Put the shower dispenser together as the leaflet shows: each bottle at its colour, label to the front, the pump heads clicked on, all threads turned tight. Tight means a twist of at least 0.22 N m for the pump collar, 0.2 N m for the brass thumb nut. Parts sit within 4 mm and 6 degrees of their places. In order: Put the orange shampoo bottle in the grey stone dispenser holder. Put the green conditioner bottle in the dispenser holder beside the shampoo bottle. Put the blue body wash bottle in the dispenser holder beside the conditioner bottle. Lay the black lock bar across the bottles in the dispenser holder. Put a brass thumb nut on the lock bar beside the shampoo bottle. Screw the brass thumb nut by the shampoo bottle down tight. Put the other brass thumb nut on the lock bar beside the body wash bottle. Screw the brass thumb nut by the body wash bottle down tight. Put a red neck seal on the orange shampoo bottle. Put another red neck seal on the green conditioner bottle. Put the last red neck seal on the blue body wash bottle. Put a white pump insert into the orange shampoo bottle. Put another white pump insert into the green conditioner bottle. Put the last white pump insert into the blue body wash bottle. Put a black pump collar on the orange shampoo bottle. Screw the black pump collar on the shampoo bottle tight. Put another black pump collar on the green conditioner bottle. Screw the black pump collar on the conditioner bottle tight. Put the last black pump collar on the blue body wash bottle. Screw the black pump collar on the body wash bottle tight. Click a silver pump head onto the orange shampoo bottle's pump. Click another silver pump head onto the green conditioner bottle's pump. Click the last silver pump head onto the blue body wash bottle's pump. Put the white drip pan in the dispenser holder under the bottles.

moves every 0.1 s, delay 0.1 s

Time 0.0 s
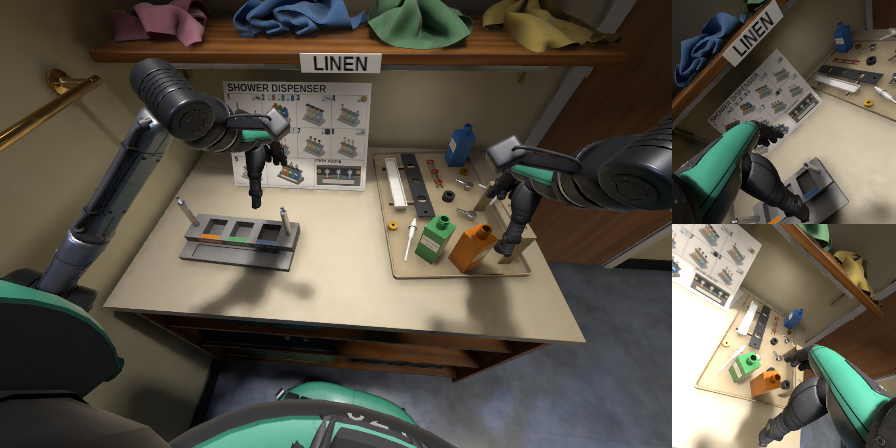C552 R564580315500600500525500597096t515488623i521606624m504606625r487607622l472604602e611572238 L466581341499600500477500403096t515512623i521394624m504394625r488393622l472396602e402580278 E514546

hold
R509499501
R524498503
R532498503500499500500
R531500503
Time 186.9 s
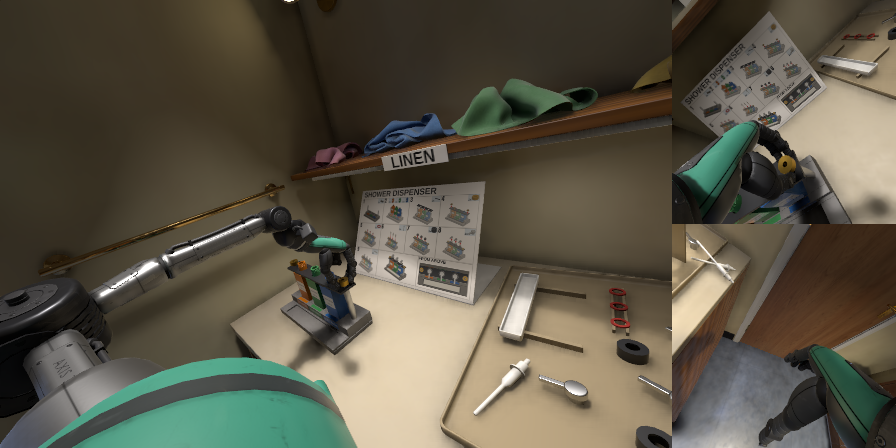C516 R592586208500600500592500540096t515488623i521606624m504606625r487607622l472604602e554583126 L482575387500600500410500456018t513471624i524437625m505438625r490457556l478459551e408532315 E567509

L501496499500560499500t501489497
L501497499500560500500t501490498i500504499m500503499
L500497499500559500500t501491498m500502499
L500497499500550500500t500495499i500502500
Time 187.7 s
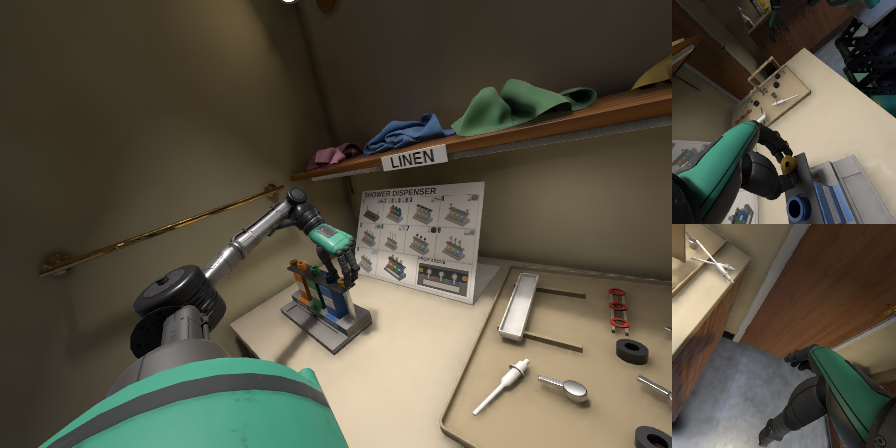C516 R592587208500600500592500540096t515488623i521606624m504606625r487607622l472604602e554583127 L482574388500600500416500555022t514473625i523436626m506437625r490457556l478459551e424539333 E567509

L498499499499441501500t500503500i500497500m500496500e457492462
L499500499499439500500t501506499i500493500m500493500r500501502l500501501
L500500499499439500500t501504500r500502506l501502505
L499501499499441500500t501502500i500497500m500496501r500501504l500501504
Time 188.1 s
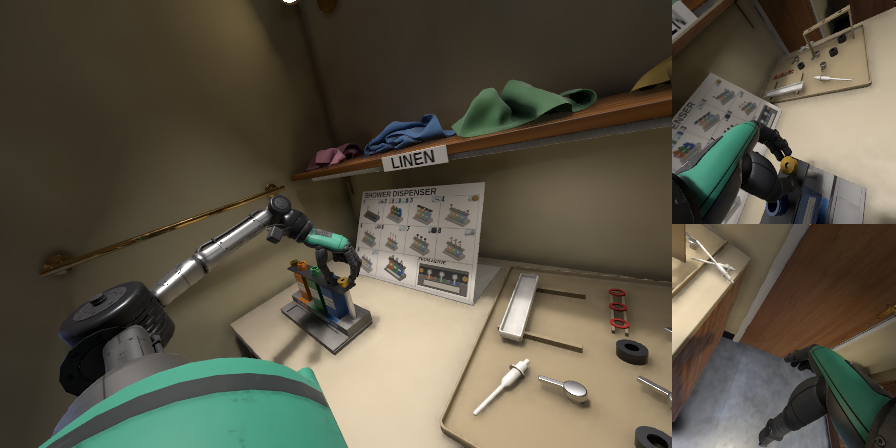C516 R592587208500600500592500540096t515488623i521606624m504606625r487607622l472604602e554583127 L482574388499600500401499486031t514478624i523430625m506431625r490458557l478459552e410534318 E567509

L500500499500445500500r500503504l501501503
L500500499500448500500r500502504l500500502
L500500499500450500500t500499500
L500501500500451500500l500500502e516458493
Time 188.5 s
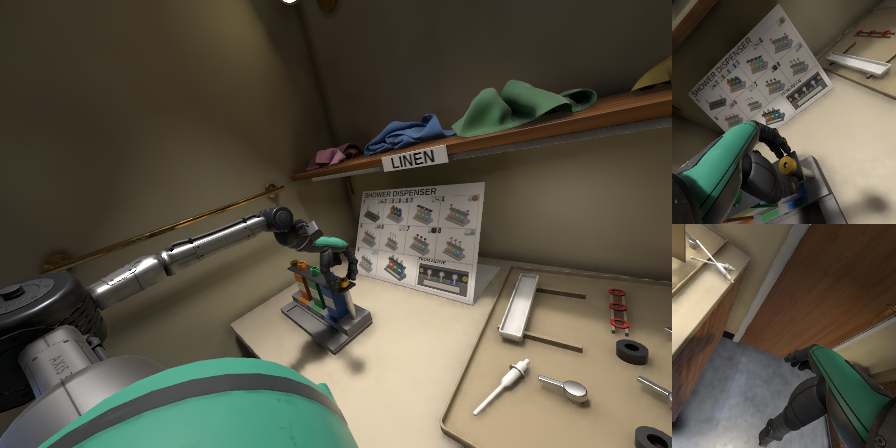C516 R592587208500600500592500540096t515488623i521606624m504606625r487607622l472604602e554583127 L482574388500600499438499422034t515478625i523429625m507429626r490461564l478461556e409517309 E567509

L500501500500450500500r500499502e520469503
L500501500500448501500l501500502
L500500501500445501500
L500500501500443501500
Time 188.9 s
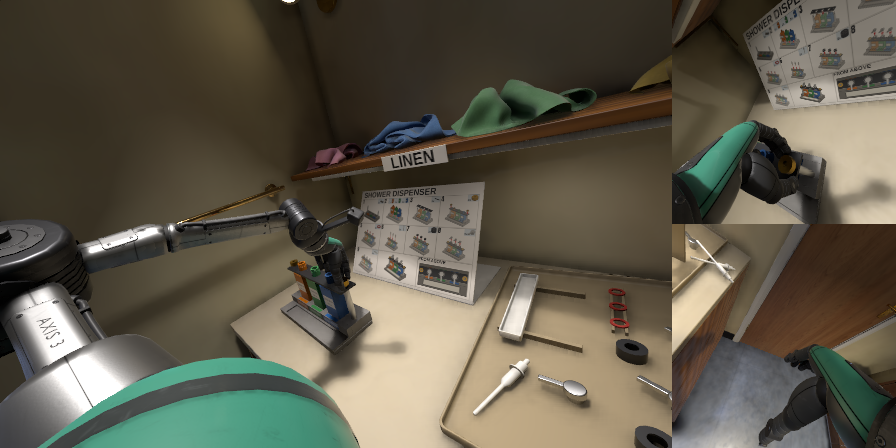C516 R592587208500600500592500540096t515488623i521606624m504606625r487607622l472604602e554583127 L482574387500600499503499400034t515478625i523429625m507429626r490460566l479461558e418506313 E567509

L499500501500441501500l500500501
L498501500499439501500
L497501500499439501500m499496500
L498501500498439501500e539512532
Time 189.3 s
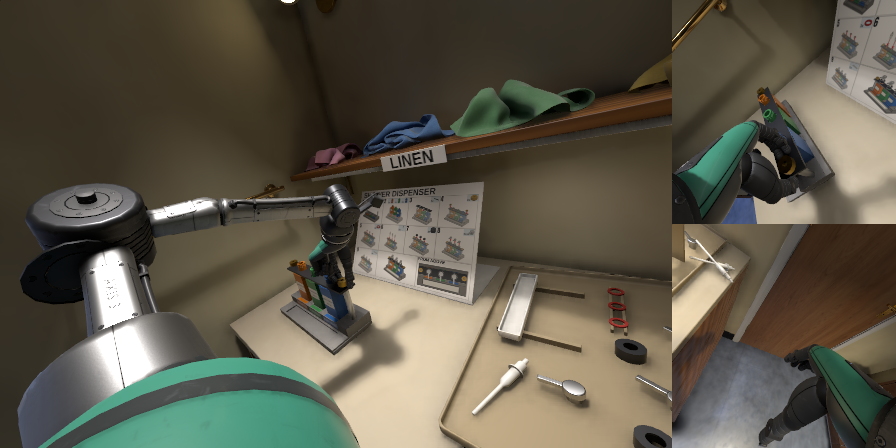C516 R592587208500600500592500540096t515488623i521606624m504606625r487607622l472604602e554583127 L482574388501600501575500434033t515478625i523429625m507430625r490460566l479461559e433507327 E567509

L498501499498439501500m500499500e547497521
L499501499498439501500e555483511
L500501499498440500500t500495500i500504500m500504500e559480505
L501501500498440500500t501494500i500505500m500505500e554490504
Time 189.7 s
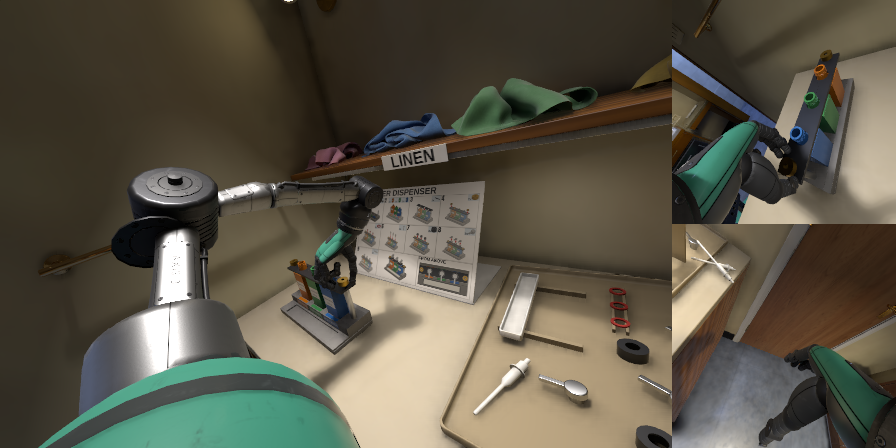C516 R592587208500600500592500540096t515488623i521606624m504606625r487607622l472604602e554583127 L481574388500600500597500523032t514477625i523430625m506429625r490460566l479461559e453503332 E567509

L501501501499450500500t501494500m500505500e538501505
L500502501499473500500t501499500i500505500m500505500
L499503500500493499500m500505500
Lt501494498i500502499m500501499
